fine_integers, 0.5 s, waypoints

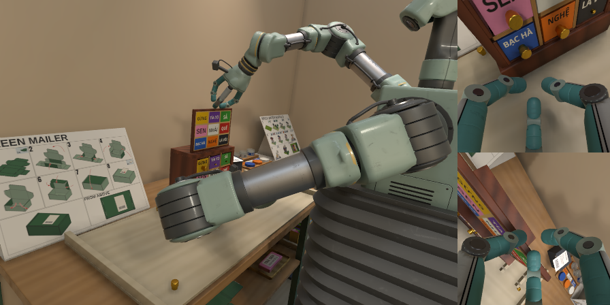R 614 -26 387, 65 0 -76, 38 -87 32, 21, tips 0 -18 146, 17 9 146, -17 10 147. L 510 79 76, 79 -28 -54, -18 -96 23, 21, tips 0 19 146, 16 -9 145, -15 -9 145. Base. Camera 14 739 456, 56 -80 -24, -80 -59 9
61364,-2639,38665,26983,7161,10003,2143,0,-1800,14628,1659,916,14620,-1665,956,14658,51013,7947,7558,25233,-789,13179,2078,0,1911,14558,1594,-929,14525,-1533,-868,14527,0,0,0

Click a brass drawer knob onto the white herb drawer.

61416,-2518,37772,27015,7197,9829,3126,0,-2754,14938,1696,924,14634,-2320,715,14804,46191,19321,8337,25638,6643,2771,2411,0,2010,14705,1699,-1034,14681,-1732,-968,14627,-1,-2,5
